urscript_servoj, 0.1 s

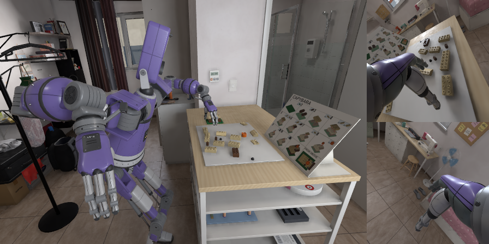R joints 87 142 -52 121 -88 68 -132, 209 -572 266, 0 -1 -100, 54 -84 1, 96, tips 15 -12 123, 21 106 124, 4 106 125, -13 107 122. L joints 67 96 -48 124 108 -49 -31, 386 299 87, 0 1 -100, -60 80 0, 96, tips 15 12 123, 24 -106 124, 6 -107 125, -10 -41 66. Torso joints 435. Base. Camera 448 -852 553, -20 91 -38, 98 19 -6
servoj([1.5257, 2.4831, -0.9134, 2.1055, -1.5412, 1.1892, -2.2996]) # right
rq_move(0) # right
set_thumb([0.015, -0.012, 0.123]) # right
set_index([0.021, 0.106, 0.124]) # right
set_middle([0.004, 0.106, 0.125]) # right
set_ring([-0.013, 0.107, 0.122]) # right
servoj([1.1762, 1.6741, -0.8394, 2.1568, 1.8914, -0.8606, -0.5472]) # left
rq_move(0) # left
set_thumb([0.015, 0.012, 0.123]) # left
set_index([0.024, -0.106, 0.124]) # left
set_middle([0.006, -0.107, 0.125]) # left
set_ring([-0.010, -0.041, 0.066]) # left
set_torso([0.435])
set_base([0.000, 0.000, 0.0000])

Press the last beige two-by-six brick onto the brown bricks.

servoj([1.5259, 2.4826, -0.9143, 2.1051, -1.5413, 1.1887, -2.2998]) # right
servoj([1.1962, 1.5032, -0.7891, 2.1613, 1.8799, -1.0256, -0.6489]) # left
set_thumb([0.015, 0.013, 0.123]) # left
set_middle([0.006, -0.106, 0.125]) # left
set_ring([-0.010, -0.040, 0.065]) # left
set_base([0.000, 0.000, -0.0001])
